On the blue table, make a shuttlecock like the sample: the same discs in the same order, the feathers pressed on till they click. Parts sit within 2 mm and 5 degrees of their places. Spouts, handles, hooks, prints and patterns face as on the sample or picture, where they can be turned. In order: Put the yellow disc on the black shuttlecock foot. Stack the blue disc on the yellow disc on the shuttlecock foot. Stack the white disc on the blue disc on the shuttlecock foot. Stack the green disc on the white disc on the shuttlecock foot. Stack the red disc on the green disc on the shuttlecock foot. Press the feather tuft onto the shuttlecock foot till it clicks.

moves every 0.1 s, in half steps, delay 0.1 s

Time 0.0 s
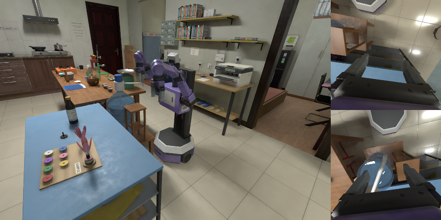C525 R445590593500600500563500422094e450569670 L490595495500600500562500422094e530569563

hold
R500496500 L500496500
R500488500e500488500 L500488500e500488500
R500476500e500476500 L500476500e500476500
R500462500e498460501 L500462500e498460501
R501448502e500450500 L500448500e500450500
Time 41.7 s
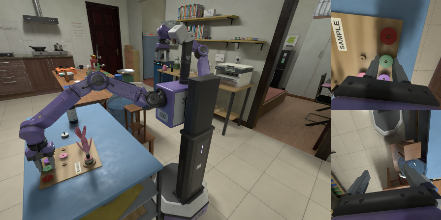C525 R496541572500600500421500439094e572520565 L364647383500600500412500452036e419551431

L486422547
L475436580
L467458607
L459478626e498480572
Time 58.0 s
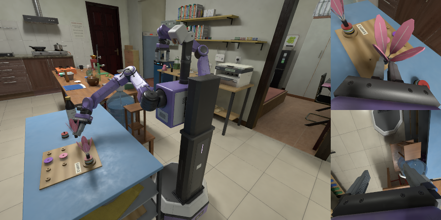C525 R496541572500600500421500439094e572520565 L372636435483564425402500522015e445557510

L459490505500548500500
L459490505500550500500
L460490506500550500500
L460490506502548501500
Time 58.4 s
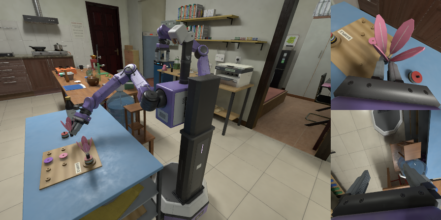C525 R496541572500600500421500439094e572520565 L365634436465564432411501546015e446553508

L462490507502548501500
L462492507500546500500
L467492507500540500500
L474494506499532502500
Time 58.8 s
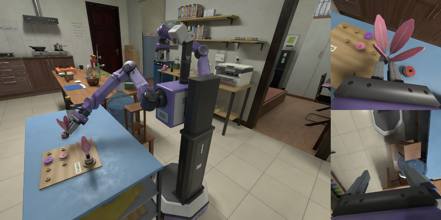C525 R496541572500600500421500439094e572520565 L359633437449565444426500567015e445548504

L484496505499522502500
hold
L495498502500506500500
hold
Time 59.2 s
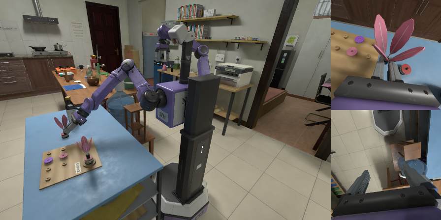C525 R496541572500600500421500439094e572520565 L356632438441564451437500577015e443545502

hold
hold
hold
L490498515
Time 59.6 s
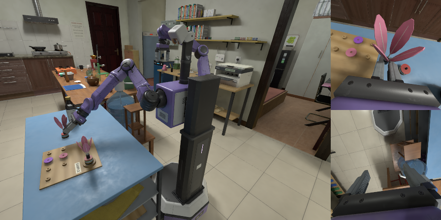C525 R496541572500600500421500439094e572520565 L355632438440564452438500578015e443545501

L476498532
L456498556
L444500570
L439502574502500501500
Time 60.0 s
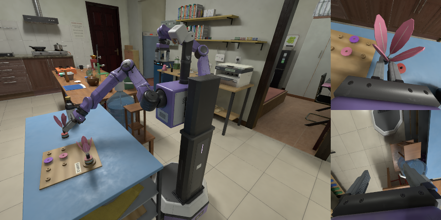C525 R496541572500600500421500439094e572520565 L351632443440564452437501578015e443546502

L444508570
L461520551
L477530531
L490536515
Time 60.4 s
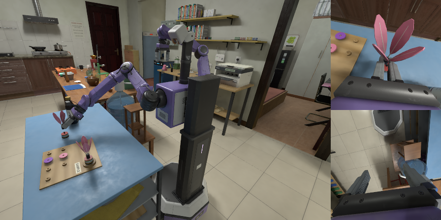C525 R496541572500600500421500439094e572520565 L343633453440564452437500578015e441550503

L494536506
L499534502
L500530500
L500522500
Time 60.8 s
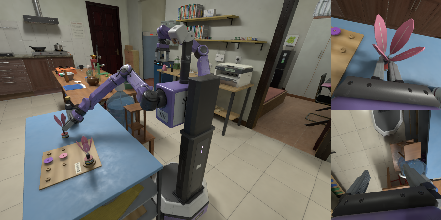C525 R496541572500600500421500439094e572520565 L342639454440564452437500578015e439555505

hold
hold
hold
hold
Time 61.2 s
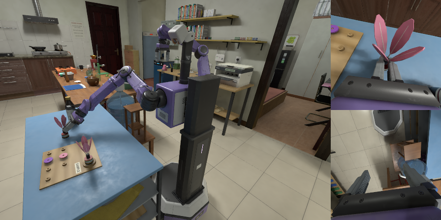C525 R496541572500600500421500439094e572520565 L342641454440564452437500578015e439557505

hold
L500506500
L500516500
L500522500
L500524500
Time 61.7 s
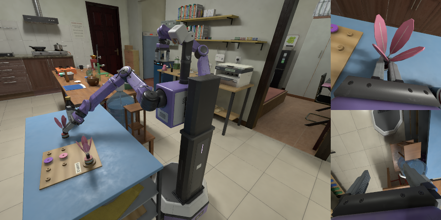C525 R496541572500600500421500439094e572520565 L342642454440564452437500578015e438557505

L501522498
hold
hold
hold
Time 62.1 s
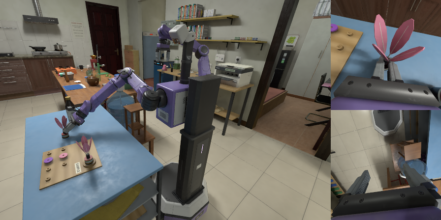C525 R497541572500600500421500439094e572520565 L342643454439563452438499578015e438560506

L498506499
L500494500
L500482500
L503474499
L503472499
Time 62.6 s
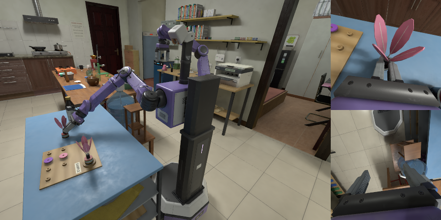C525 R495542572500600500421500439094e572520565 L342642454440564452437500578015e439558506

hold
hold
hold
hold
